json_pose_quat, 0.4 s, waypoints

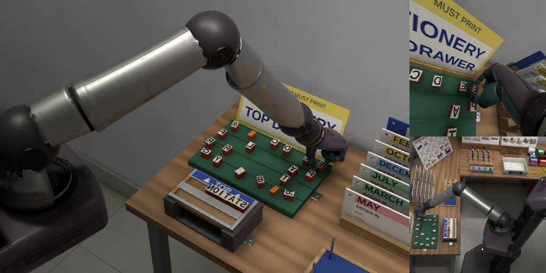R 710 -108 27, 0 0 -100, 100 -10 0, 16, tips 15 25 124, 16 68 125, 6 44 74, -10 40 66, -21 39 59. Base. Camera -167 -778 1087, 46 59 -67, 77 -63 -3
{"arm": {"position": [0.710, -0.108, 0.027], "rotation": [0.000, -0.741, -0.672, -0.001], "gripper": 0.016, "thumb": [0.015, 0.025, 0.124], "index": [0.016, 0.068, 0.125], "middle": [0.006, 0.044, 0.074], "ring": [-0.010, 0.040, 0.066], "little": [-0.021, 0.039, 0.059]}, "base": [0.000, 0.000, 0.000]}

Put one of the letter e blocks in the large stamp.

{"arm": {"position": [0.710, -0.108, 0.024], "rotation": [0.000, -0.737, -0.676, -0.001], "gripper": 0.010, "thumb": [0.015, 0.030, 0.124], "index": [0.015, 0.065, 0.125], "middle": [0.007, 0.044, 0.074]}, "base": [0.000, 0.001, 0.000]}
